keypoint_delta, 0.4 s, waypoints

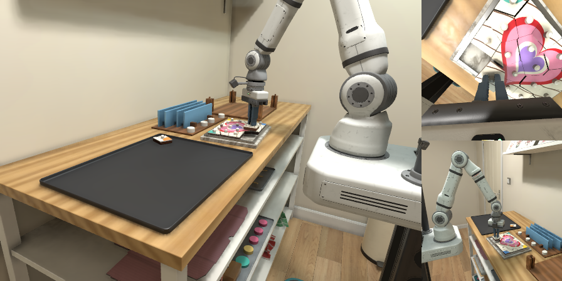R 166 249 1002, 0 100 -1, -39 0 92, 11. Base. Camera 1200, 1 31 95, 100 -4 0

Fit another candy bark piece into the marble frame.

R500507500495499511504499490 B500500500
